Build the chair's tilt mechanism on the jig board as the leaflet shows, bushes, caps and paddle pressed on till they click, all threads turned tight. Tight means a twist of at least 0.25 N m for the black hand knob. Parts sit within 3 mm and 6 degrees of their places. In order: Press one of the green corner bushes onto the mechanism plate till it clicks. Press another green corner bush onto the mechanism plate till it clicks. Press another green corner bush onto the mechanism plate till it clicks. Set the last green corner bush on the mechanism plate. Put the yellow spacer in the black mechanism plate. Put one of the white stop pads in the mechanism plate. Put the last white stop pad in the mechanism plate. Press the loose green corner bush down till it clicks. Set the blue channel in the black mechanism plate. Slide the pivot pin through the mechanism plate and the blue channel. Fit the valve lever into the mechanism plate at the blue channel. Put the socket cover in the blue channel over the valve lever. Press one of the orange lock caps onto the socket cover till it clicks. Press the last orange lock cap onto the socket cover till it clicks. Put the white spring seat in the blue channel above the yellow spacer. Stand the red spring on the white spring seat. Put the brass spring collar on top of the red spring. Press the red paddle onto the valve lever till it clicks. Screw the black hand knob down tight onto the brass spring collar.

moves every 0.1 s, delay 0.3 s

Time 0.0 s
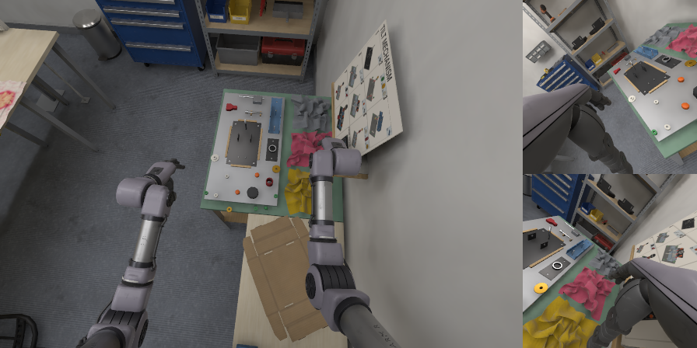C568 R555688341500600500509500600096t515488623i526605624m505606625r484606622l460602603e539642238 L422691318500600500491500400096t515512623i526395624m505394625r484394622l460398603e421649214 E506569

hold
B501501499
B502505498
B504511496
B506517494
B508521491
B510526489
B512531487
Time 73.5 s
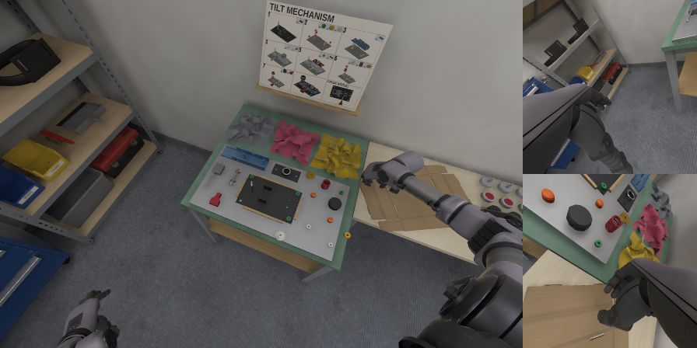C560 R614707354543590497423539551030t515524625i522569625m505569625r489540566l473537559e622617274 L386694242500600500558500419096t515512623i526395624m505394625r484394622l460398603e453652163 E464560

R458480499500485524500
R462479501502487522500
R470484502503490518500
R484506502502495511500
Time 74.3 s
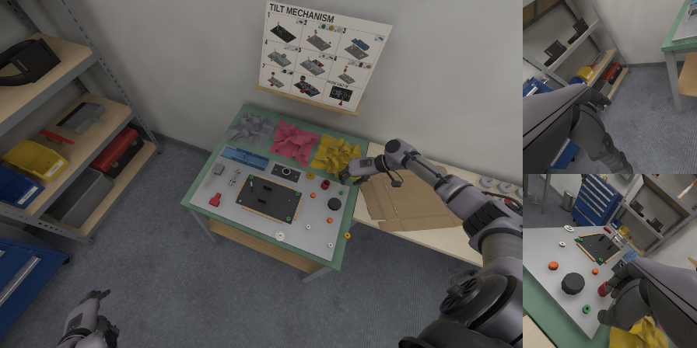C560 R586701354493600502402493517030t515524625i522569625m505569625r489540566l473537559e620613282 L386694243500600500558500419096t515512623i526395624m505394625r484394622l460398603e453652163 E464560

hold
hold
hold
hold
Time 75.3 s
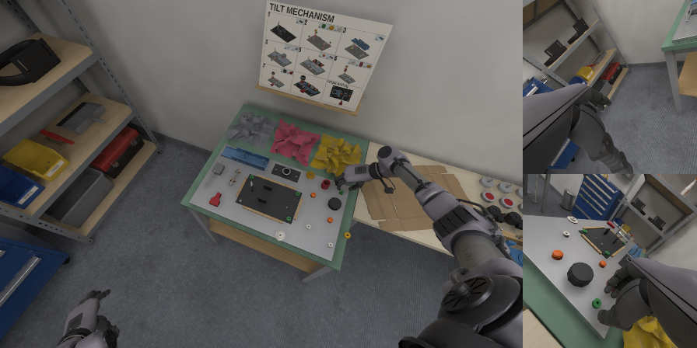C560 R586711353493600501402493517030t515524625i522569625m505569625r489540566l473537559e611623283 L386694242500600500558500419096t515512623i526395624m505394625r484394622l460398603e453652163 E464560

R499507500
R500502500
hold
hold
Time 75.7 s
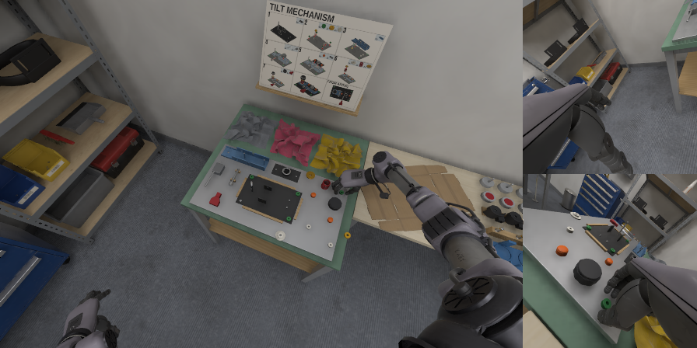C560 R584718351493600501402493517030t515524625i522569625m505569625r489540566l473537559e606627283 L386694243500600500558500419096t515512623i526395624m505394625r484394622l460398603e453652163 E464560

Rt500503500i500498500m500499500
Rt500507500i499494500m500495500
Rt500510500i499491500m500492500
Rt500506500i499494500m500490500
Rt500505500i499494500m500495500
Ri500498500
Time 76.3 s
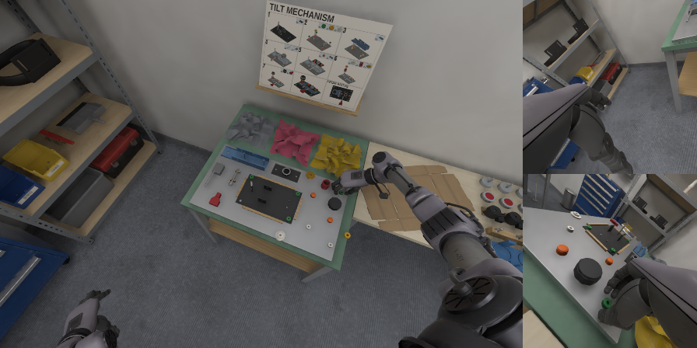C560 R584718351493600501402493517026t515527625i522567626m505568625r489540566l473537559e606627283 L386694242500600500558500419096t515512623i526395624m505394625r484394622l460398603e453652163 E464560

Rt500506498i500497499m500499499
Rt501512496i500495498m500496498r500500497l500500498
R500498500t501510496
R498486500t501510497i500495498m500495498r500500497l500500497
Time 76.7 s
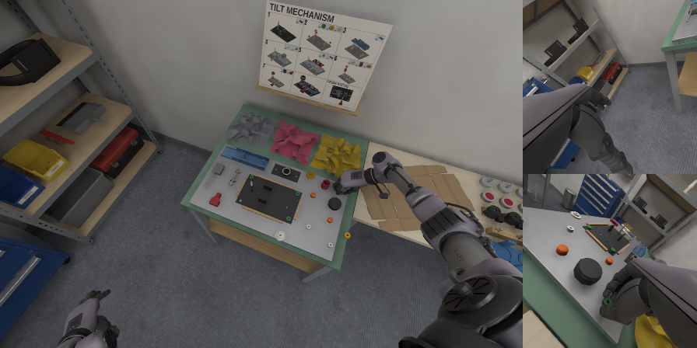C560 R584718351493600501402493517012t515533625i522560626m505560626r489540566l473537559e606627283 L386694242500600500558500419096t515512623i526395624m505394625r484394622l460398603e453652163 E464560

R493473500m500494498r500500497
R479471498l500500498
R462475497500499499500m500495498r500500497l500500498
R451486495
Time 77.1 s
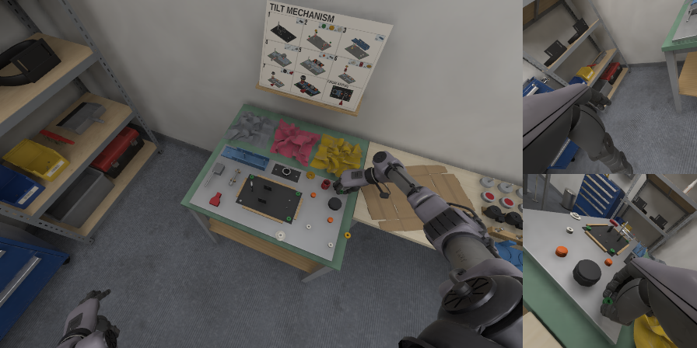C560 R584717351493600501402493517010t515535624i522560625m505561625r489540563l473537558e608626282 L386694242500600500558500419096t515512623i526395624m505394625r484394622l460398603e453652163 E464560

R449494495499500500500i500496499r500501497l500500498
R447497496
R447498497500500499500r500501498l500501498
R447498496
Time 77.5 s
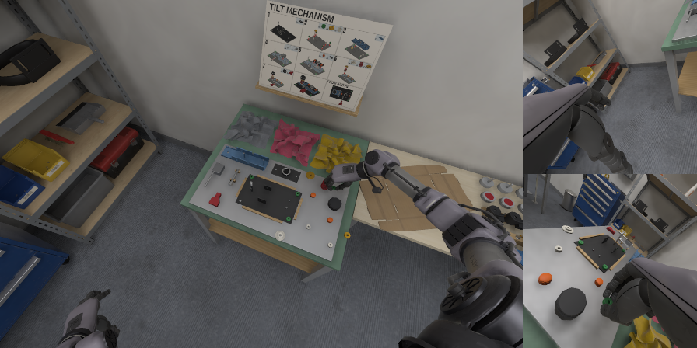C560 R570705350495600501401495516010t515534624i522559625m505560625r489540560l473537555e614624278 L386694242500600500558500419096t515512623i526395624m505394625r484394622l460398603e453652163 E464560

R448498496500500499500r500501498l500501498
R447498496
R446498496500500499500
R447499496r500501500l500501499
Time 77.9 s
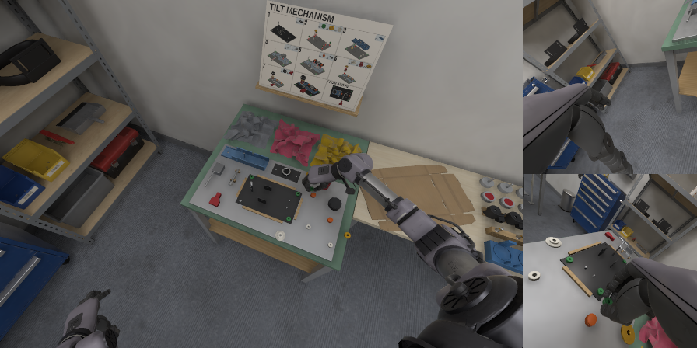C560 R547704348496600501401496516010t515535624i522559625m505560625r488542557l473538553e601635275 L386694242500600500558500419096t515512623i526395624m505394625r484394622l460398603e453652163 E464560

R448499496500500499500
R447498495500500498500
R448498495
R447498496500500499500
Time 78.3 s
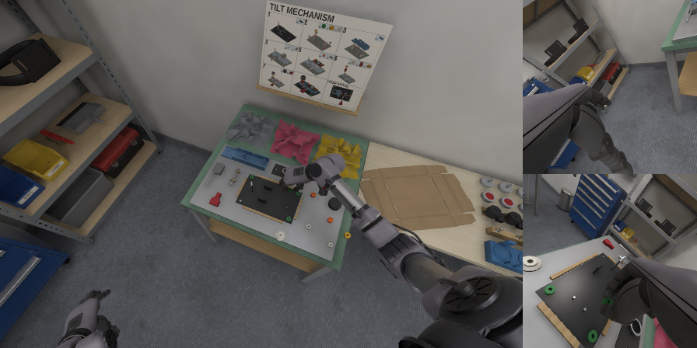C560 R524703347497600500401497516010t515535624i522559625m505560625r488542556l473539551e582645272 L386694242500600500558500419096t515512623i526395624m505394625r484394622l460398603e454652163 E464560

R449498496500500499500
R448499496
R450503496500500499500
R456514497
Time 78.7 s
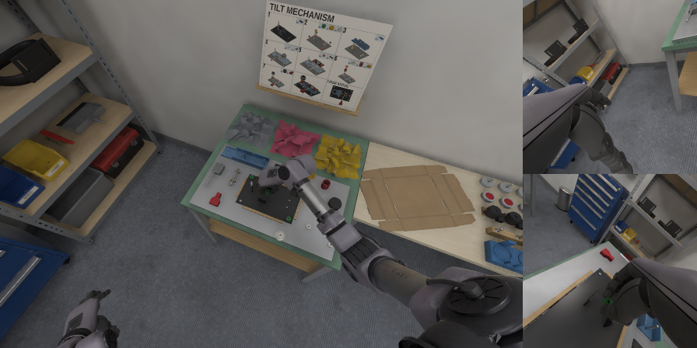C560 R501703345499600500401499516010t515535624i522559625m505560625r488543556l472539551e559648271 L386694242500600500558500419096t515512623i526395624m505394625r484394622l460398603e454652163 E464560

R467526497t502512496i500494498m500494497l500501500
R482530498t502513496m500493497
R494526499t502514496i499493498
R500516500m500493497
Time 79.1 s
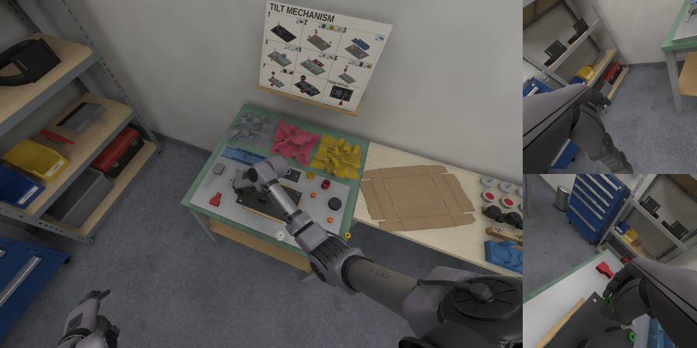C560 R480705343500600499401500516010t515535624i522559625m505560625r488543556l472539551e539645271 L386694242500600500558500419096t515512623i526395624m505394625r484394622l460398603e454652163 E464560

R501505500
Rt501509497i500496499m500495498
R501500500500500499500
hold
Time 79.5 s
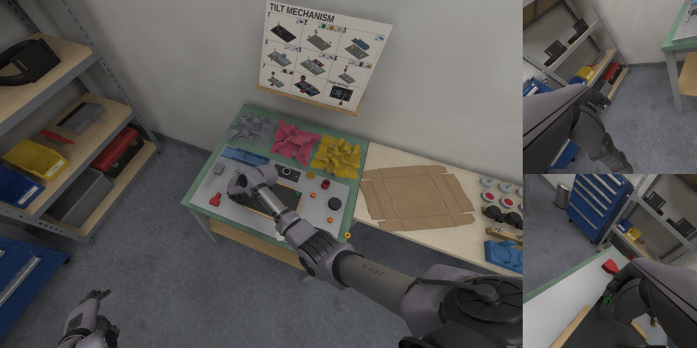C560 R475715343500600500401501516009t515535624i522559625m505560625r488543556l472540551e534642274 L386694242500600500558500419096t515512623i526395624m505394625r484394622l460398603e453652163 E464560

hold
hold
R502502500
R504504500
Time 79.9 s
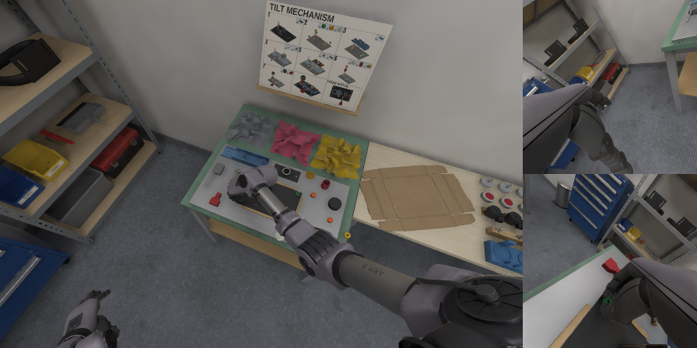C560 R475716343501600500401501516010t515535624i522559625m505560625r488543556l472540551e534642274 L386694242500600500558500419096t515512623i526395624m505394625r484394622l460398603e453652163 E464560

R504504500
R502503500
R500502500
hold
